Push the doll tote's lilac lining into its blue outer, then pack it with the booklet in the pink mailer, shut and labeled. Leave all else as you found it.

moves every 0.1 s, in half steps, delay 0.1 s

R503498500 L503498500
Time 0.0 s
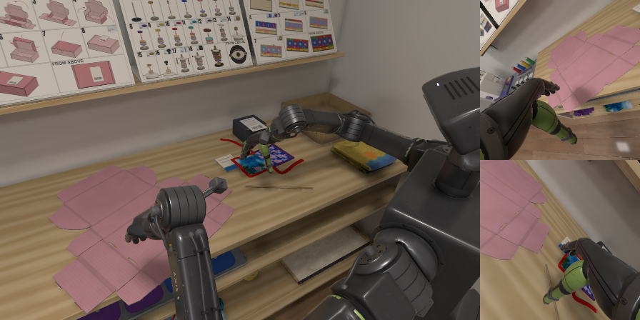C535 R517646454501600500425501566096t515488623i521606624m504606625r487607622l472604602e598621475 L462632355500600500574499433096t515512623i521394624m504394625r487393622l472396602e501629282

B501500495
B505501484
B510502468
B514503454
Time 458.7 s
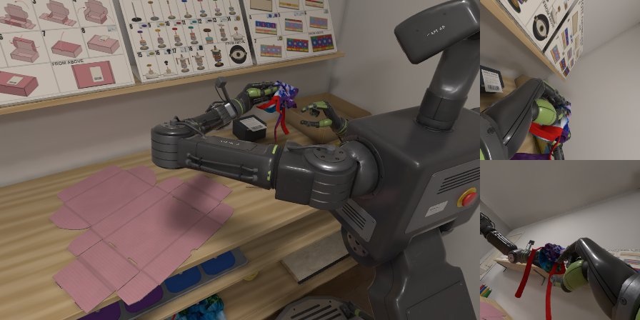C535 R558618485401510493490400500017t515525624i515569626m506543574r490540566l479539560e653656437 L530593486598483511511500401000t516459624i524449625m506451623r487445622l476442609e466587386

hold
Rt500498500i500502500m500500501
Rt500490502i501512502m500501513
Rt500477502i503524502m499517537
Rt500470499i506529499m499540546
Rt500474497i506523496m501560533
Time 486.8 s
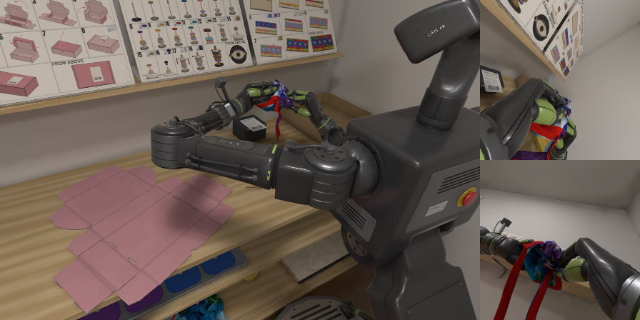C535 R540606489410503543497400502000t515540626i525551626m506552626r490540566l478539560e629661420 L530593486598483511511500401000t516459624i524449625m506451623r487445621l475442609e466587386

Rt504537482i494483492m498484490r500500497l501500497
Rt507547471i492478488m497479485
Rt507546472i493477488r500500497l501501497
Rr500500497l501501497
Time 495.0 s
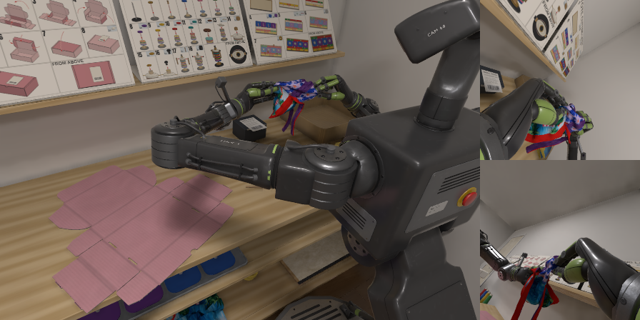C535 R563596486402514489486401499000t515541625i524550625m506551626r490543556l478542551e657649447 L530593486598483511511500401000t516459624i524449625m506451623r487445621l475442609e466587386

hold
hold
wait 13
Rr499499508
hold
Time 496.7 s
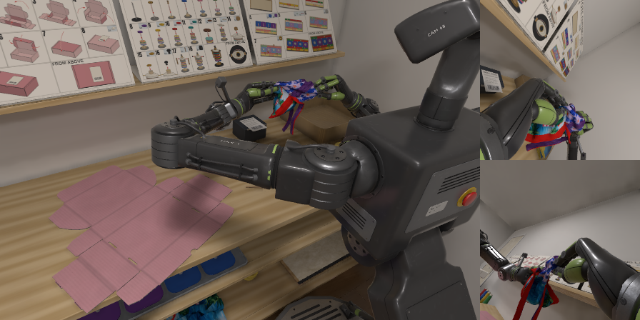C535 R563596486402514489486401499000t515541625i524550625m506551626r490543557l478542551e657649447 L530593486598483511511500401000t516459624i524449625m506451623r487445621l475442609e466587386

Rr499499508
Rr499501509
Rr499501509
Rr499502509
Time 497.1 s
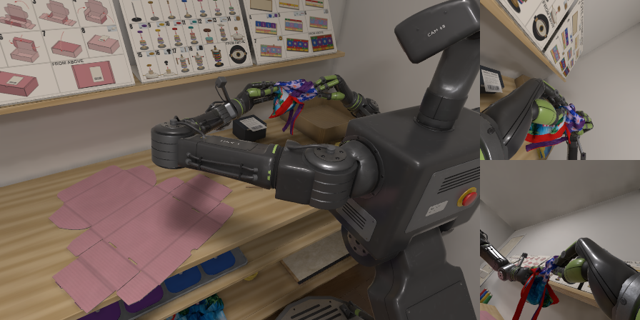C535 R563596486402514489486401499000t515541625i524550625m506551626r489542568l478542551e657649447 L530593486598483511511500401000t516459624i524449625m506451623r487445621l475442609e466587386

Rr499503509
Rr500504509
Rr500505509
Rr500506509
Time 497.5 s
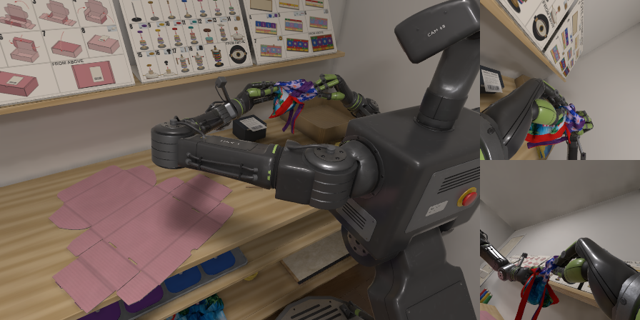C535 R563596486402514489486401499000t515541625i524550625m506551626r488546580l479542551e657649447 L530593486598483511511500401000t516459624i524449625m506451623r487445621l475442609e466587386

Rr500507509
Rr500508509
Rr500509508
Rr500510508
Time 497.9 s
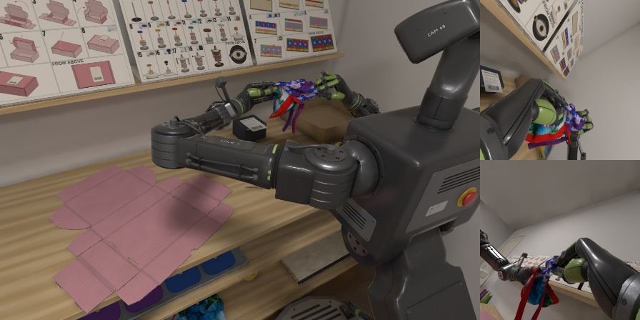C535 R563596486402514489486401499000t515541625i524550625m506551626r488557594l479542551e657649447 L530593486598483511511500401000t516459624i524449625m506451623r487445621l475442609e466587386

Rr500511507
Rr500511506
Rr499512505
Rr499513505
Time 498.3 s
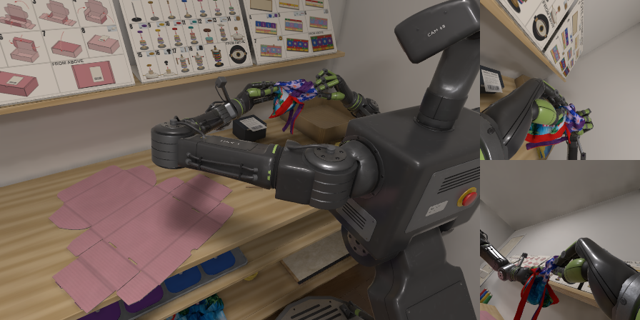C535 R563596486402514489486401499000t515541625i524550625m506551626r488569601l479542551e657649447 L530593486598483511511500401000t516459624i524449625m506451623r487445621l475442609e466587386

Rr499513504
Rr500511503
Rr500508503
R503498497502498496500r500506503
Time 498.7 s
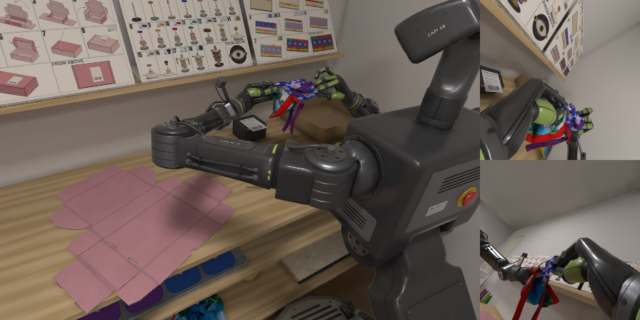C535 R563596486402514489486401499000t515541625i524550625m506551626r487585607l479542551e657649447 L530593486598483511511500401000t516459624i524449625m506451623r487445621l475442609e466587386

R502498499504498492500r500505503
R500496500506496485500r500505503
R500494500506494476500r500505503
R500494500507492471500r500505502
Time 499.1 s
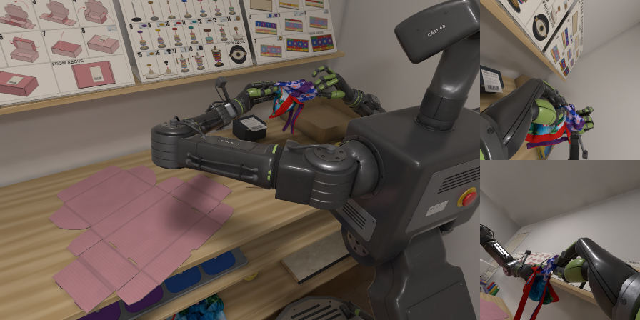C535 R563596486403523487477403496000t515541625i524550625m506551626r487592611l479542551e660646450 L530593486598483511511500401000t516459624i524449625m506451623r487445621l475442609e466587386

R501494502507490468500r500505502e535434554
R501494502509490467500r500505502
R500494500510492465500r499505502
R497494500510492465500r499505501
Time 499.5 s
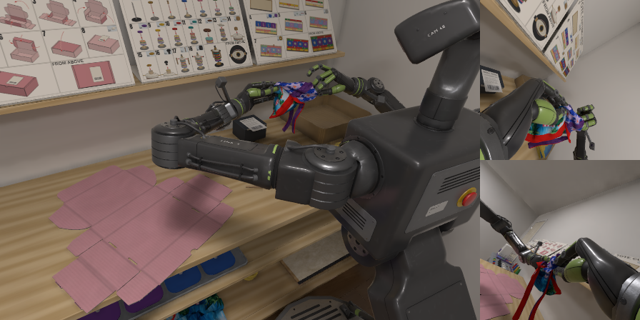C535 R563596487413547483455412488000t515541625i524550626m506551626r487599614l479542551e667633461 L530593486598483511511500401000t516459624i524449625m506451623r487445621l475442609e466587386

R498494501509492467500r499506501
R498494501509492467500r500506501
R497494500509490467500r500505501
R497494500509490467500r500506500
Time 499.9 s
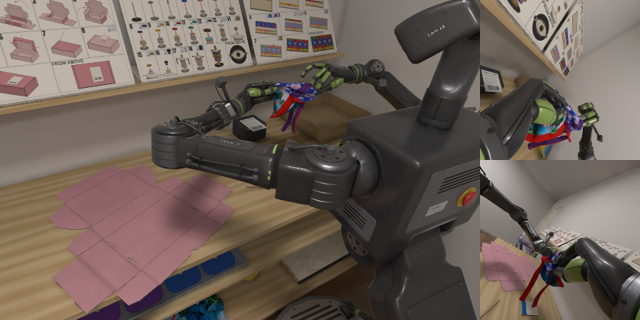C535 R563596487429568482435427479000t515542625i524550626m506551626r486607616l479542551e667620469 L530593486598483511511500401000t516459624i524449625m506451623r487445621l475442609e466587386

R497496500510492465500r500506500
R496496498509492467500r500506500
R496496498508492469500r500506500
R499496498506494476500r500506499
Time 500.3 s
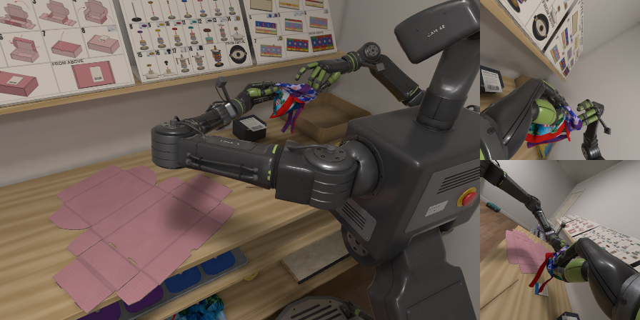C535 R563597488453586483420450469000t515542625i524550626m506551626r486616616l479542551e660606477 L530593486598483511511500401000t516459624i524449625m506451623r487445621l475442609e466587386

R500496500504496486500r499506499
R502496499502498493500r499506498
Rr499506498
Rr500506498
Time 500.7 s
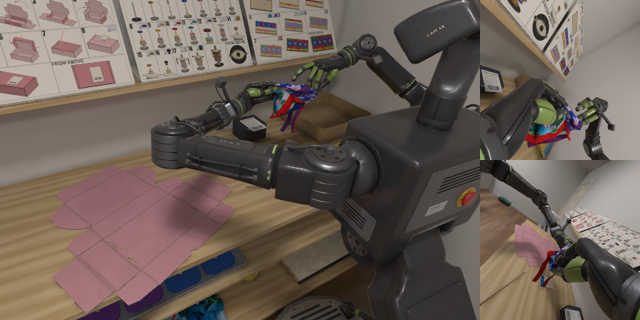C535 R563596488459590483417456466000t515542625i524550626m506551626r485623614l479542551e658603478 L530593486598483511511500401000t516459624i524449625m506451623r487445621l475442609e466587386

Rr500505498
hold
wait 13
R497500497500502500500
R493502495502504499500
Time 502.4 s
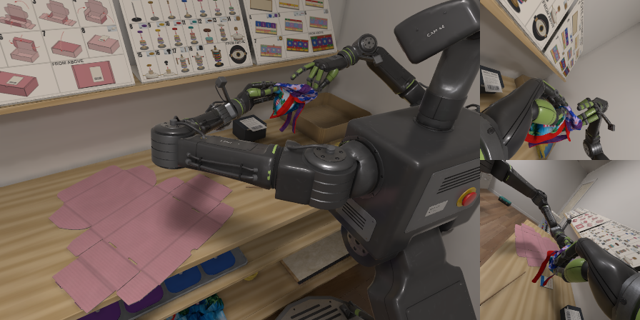C535 R563596488459590483417456466000t515542625i524550626m506551626r485629612l479542551e658603478 L530593486598483511511500401000t516459624i524449625m506451623r487445621l475442609e466587386

R488502495500506497500
R483502496500508497500
R481504495500510497500
R479502494502510499500
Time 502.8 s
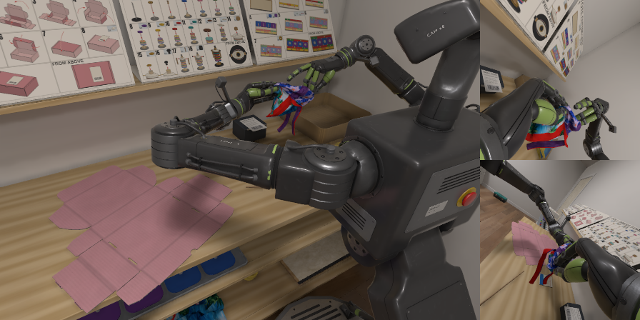C535 R560598487460591486414458471000t515542625i524550626m506551626r485629612l479542551e657603479 L530593486598483511511500401000t516459624i524449625m506451623r487445621l475442609e466587386

R485500494502508499500e497490503
R492500496502504499500
R499498498502502499500
hold
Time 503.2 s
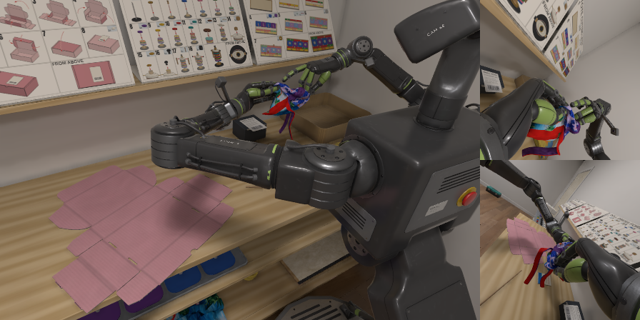C535 R557598487461591489412459475000t515542625i524550626m506551626r485629612l479542551e656601479 L530593486598483511511500401000t516459624i524449625m506451623r487445621l475442609e466587386

hold
hold
hold
hold
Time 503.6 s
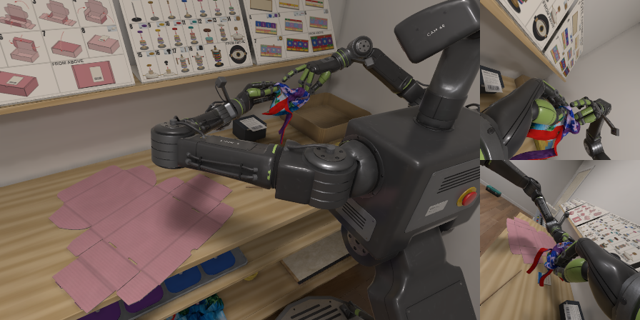C535 R557598487461591489412459475000t515542625i524550626m506551626r485629612l479542551e656601479 L530593486598483511511500401000t516459624i524449625m506451623r487445621l475442609e466587386

hold
hold
hold
hold
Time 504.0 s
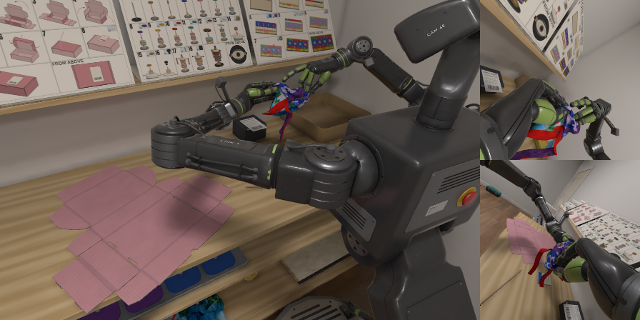C535 R557598487461591489412459475000t515542625i524550626m506551626r485629612l479542551e656601479 L530593486598483511511500401000t516459624i524449625m506451623r487445621l475442609e466587386

hold
hold
hold
hold
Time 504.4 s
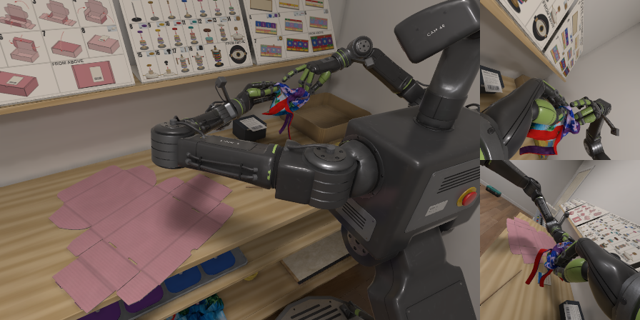C535 R557598487461591489412459475000t515542625i524550626m506551626r485629612l479542551e656601479 L530593486598483511511500401000t516459624i524449625m506451623r487445621l475442609e466587386

hold
R502498499498502504500
R503496497498504510500
R506492495496508517500
R508490494495512522500
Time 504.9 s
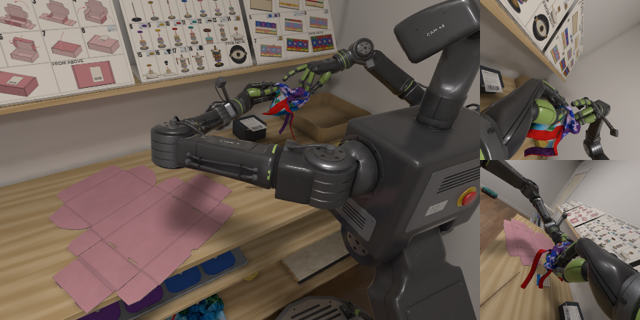C535 R557597487454588489415453478000t515542625i524550626m506551626r485629612l479542551e659604478 L530593486598483511511500401000t516459624i524449625m506451623r487445621l475442609e466587386

R509492495495514525500
R507490496495512525500
R505492496495510519500
R503496497497506513500
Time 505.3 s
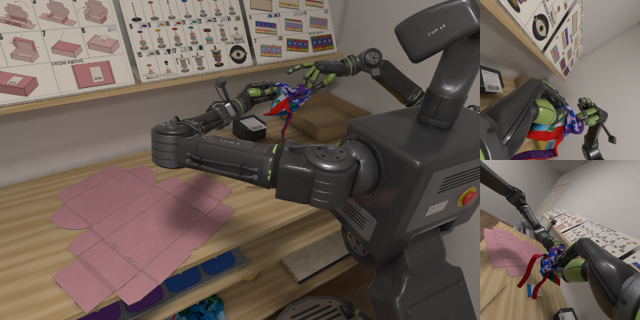C535 R557596486440579490422439487000t515542625i524550626m506551626r485629612l479542551e665609475 L530593486598483511511500401000t516459624i524449625m506451623r487445621l475442609e466587386

hold
R500498497500500503500
hold
hold
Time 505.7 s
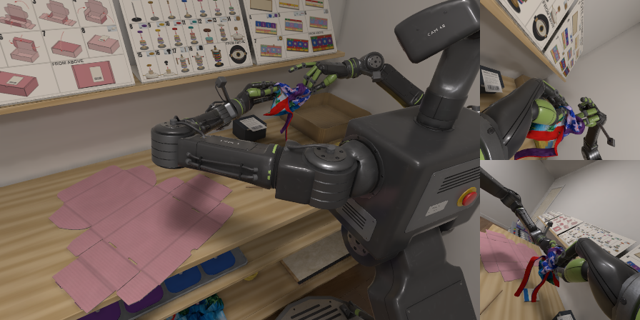C535 R557595486436576491424436489000t515542625i524550626m506551626r485629612l479542551e667612473 L530593486598483511511500401000t516459624i524449625m506451623r487445621l475442609e466587386

hold
hold
Rr502487507
Rr502483509
Rr501482508
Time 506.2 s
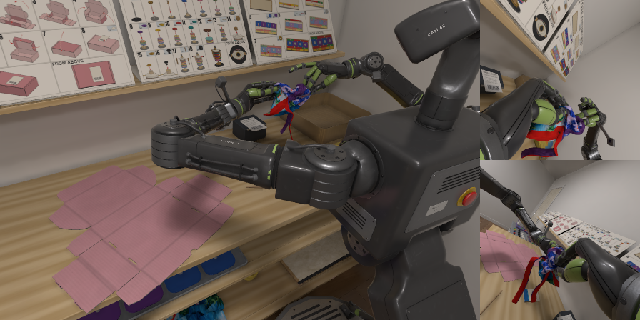C535 R557595486436576491424436489000t515542625i524550626m506551626r485626614l479542551e666612473 L530593486598483511511500401000t516459624i524449625m506451623r487445621l475442609e466587386

Rr498481506
Rr496481505
Rr497481503
Rr500481501
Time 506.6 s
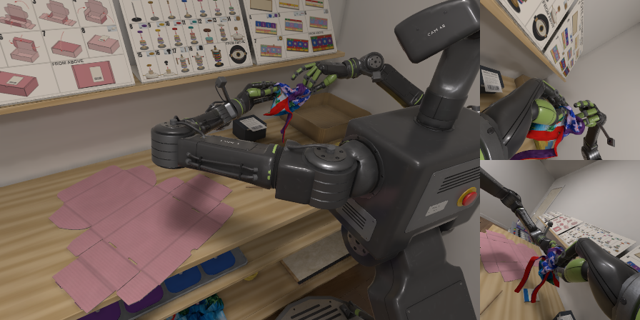C535 R557595486436576491424436489000t515542625i524550626m506551626r484600624l479542551e666612473 L530593486598483511511500401000t516459624i524449625m506451623r487445621l475442609e466587386

Rr502481500
Rr502482498
Rr502482497
Rr502482495
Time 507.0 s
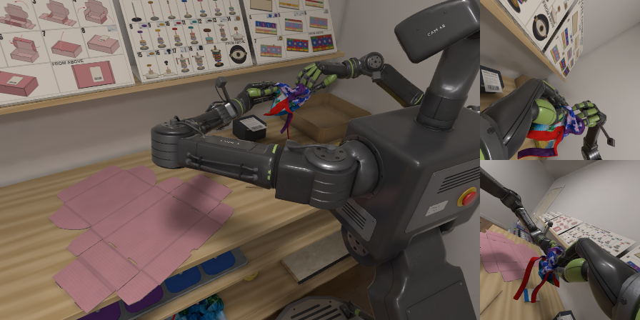C535 R557595486436576491424436489000t515542625i524550626m506551626r485572624l479542551e666612473 L530593486598483511511500401000t516459624i524449625m506451623r487445621l475442609e466587386

Rr502483494
Rr502484493
Rr502485492
Rr502486491
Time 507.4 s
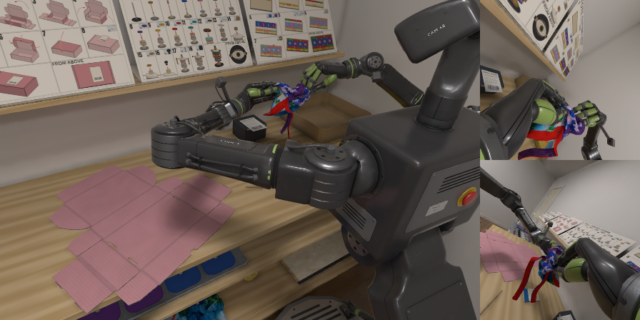C535 R557595486436576491424436489000t515542625i524550626m506551626r487552617l479542551e666612473 L530593486598483511511500401000t516459624i524449625m506451623r487445621l475442609e466587386

Rr502487490
Rr502488489
Rr502489488
Rr502490487
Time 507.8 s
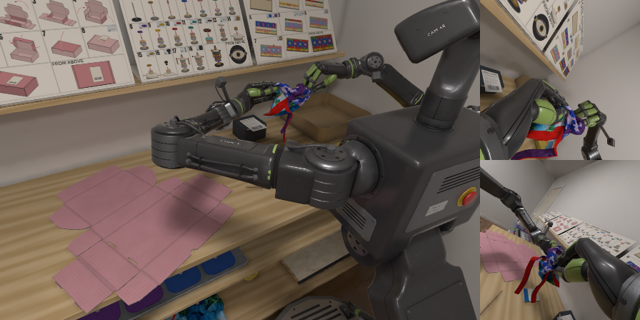C535 R557595486436576491424436489000t515542625i524550626m506551626r490532603l479542551e666612473 L530593486598483511511500401000t516459624i524449625m506451623r487445621l475442609e466587386

Rr501492487
Rr500495490
Rr500498492
Rr500500494
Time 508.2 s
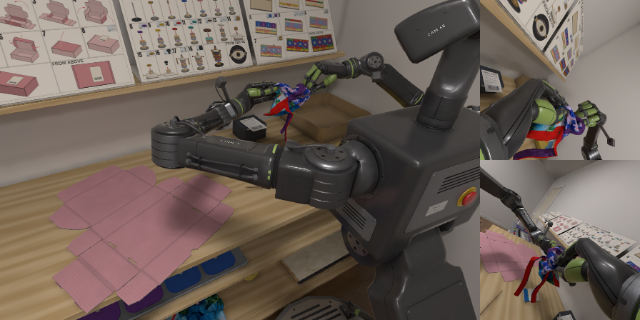C535 R557595486436576491424436489000t515542625i524550626m506551626r492523587l479542551e666612473 L530593486598483511511500401000t516459624i524449625m506451623r487445621l475442609e466587386

Rr500501494
R500498497r500501495
R496496495500502500500r500501495
R491494495499504498500r500501495
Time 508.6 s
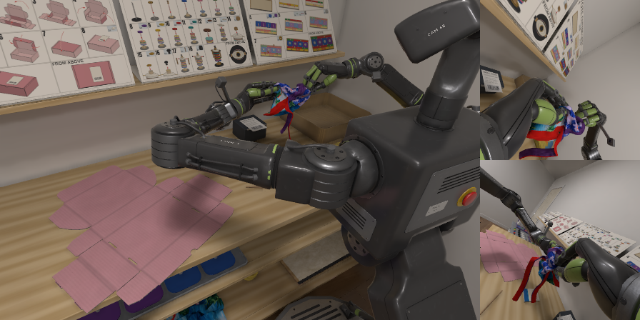C535 R557595486436576491424436489000t515542625i524550626m506551626r492524580l479542551e666612473 L530593486598483511511500401000t516459624i524449625m506451623r487445621l475442609e466587386

R484494493500504497500r500502495
R478492492502504499500r500502495
R477492491500506497500r500502495
R477492491500506497500r500502495
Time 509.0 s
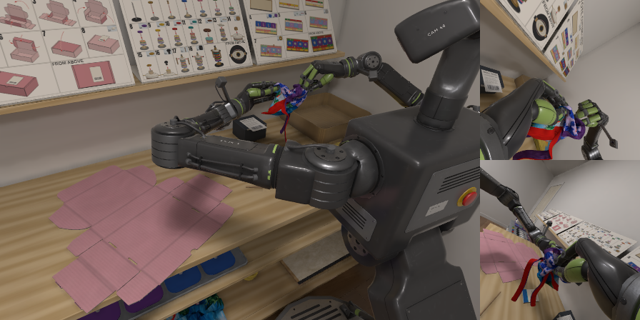C535 R554594485437577493423437491000t515542625i524550626m506551626r492526573l479542551e664610474 L530593486598483511511500401000t516459624i524449625m506451623r487445621l475442609e466587386

R477492491500506497500r500503496
R476494494500506497500r499503496
R476496494500504497500r499503496
R476500494500504497500r499503496
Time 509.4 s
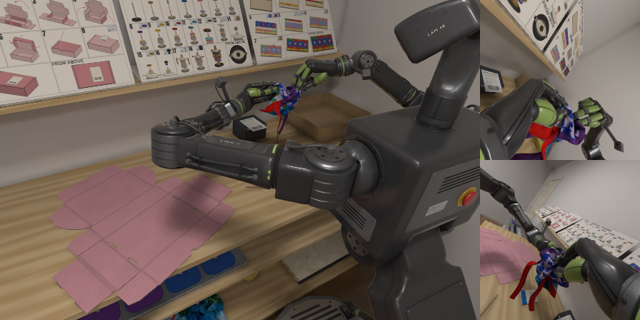C535 R548593484439579495421439495000t515542625i525550626m506551626r491529567l479542551e660608476 L530593486598483511511500401000t516459624i524449625m506451623r487445621l475442609e466587386

R478500495500504497500r500503496
R481500495500504497500r500504496
R487498497r500504497
R493498498502502499500r499504497
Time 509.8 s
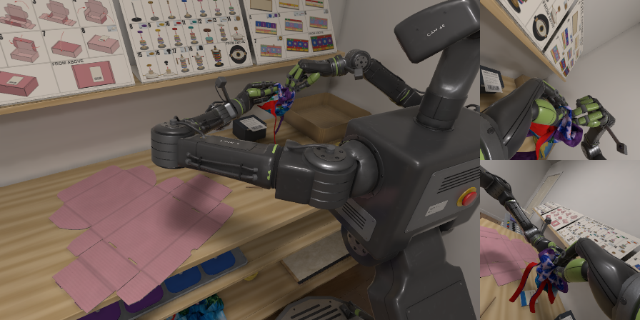C535 R543594483441581497419441497000t515542625i525550626m506551626r491534561l479542551e655606478 L530593486598483511511500401000t516459624i524449625m506451623r487445621l475442609e466587386

hold
hold
hold
hold
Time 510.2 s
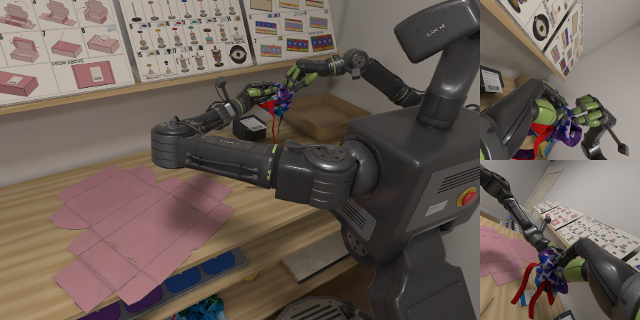C535 R542594483441581498419441497000t515542625i525550626m506551626r490537559l478542551e655606478 L530593486598483511511500401000t516459624i524449625m506451623r487445621l475442609e466587386

hold
hold
hold
hold
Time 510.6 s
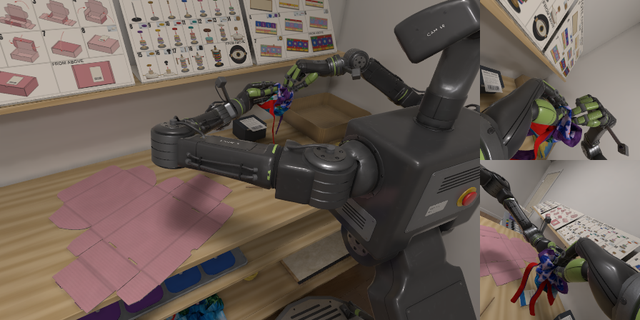C535 R542594483441581498419441497000t515542625i525550626m506551626r490537559l478542551e655606478 L530593486598483511511500401000t516459624i524449625m506451623r487445621l475442609e466587386

hold
hold
hold
hold
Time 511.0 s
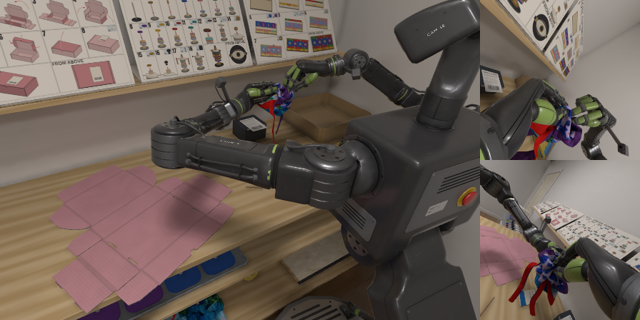C535 R542594483441581498419441497000t515542625i525550626m506551626r490537559l478542551e655606478 L530593486598483511511500401000t516459624i524449625m506451623r487445621l475442609e466587386

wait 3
R506500495500502500500e508492501
R510502494499506498500e516492500
R518502490500510497500
R524504488499514496500
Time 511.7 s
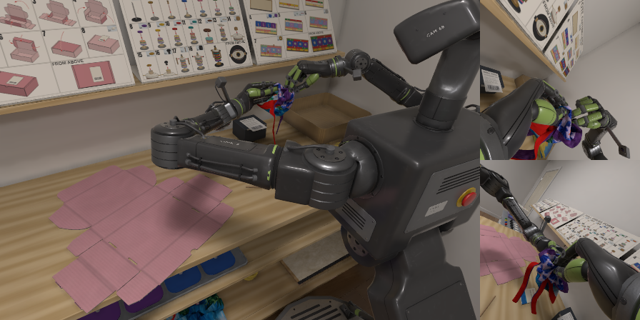C535 R543595483442581499419442500000t515542625i525550626m506551626r490537559l478542551e657605478 L530593486598483511511500401000t516459624i524449625m506451623r487445621l475442609e466587386

R527506485499518496500
R528508484500518494500
R528508484499518493500
R528508487499518493500
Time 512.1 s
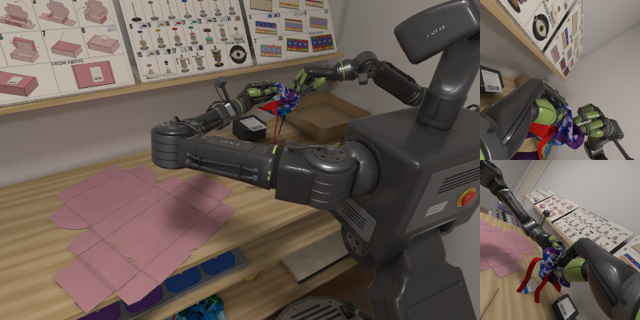C535 R549597480446584507417445511000t515542625i525550626m506551626r490537559l478542551e662604477 L530593486598483511511500401000t516459624i524449625m506451623r487445621l475442609e466587386

R528506487499518493500
R525506487499516496500
R518504490499512496500
R512502493500506497500
